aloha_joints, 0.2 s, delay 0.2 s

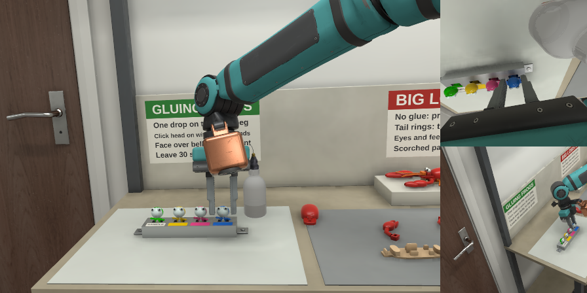R joints -27 0 113 13 81 -142, 504 275 850, -30 9 -95, -27 -96 -1, 31. Camera -199 451 1122, 95 -24 -20, -25 -97 -5
[-0.463, -0.003, 1.971, 0.222, 1.406, -2.472, 0.28]

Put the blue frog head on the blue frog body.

[-0.461, -0.029, 1.929, 0.248, 1.445, -2.338, 0.28]
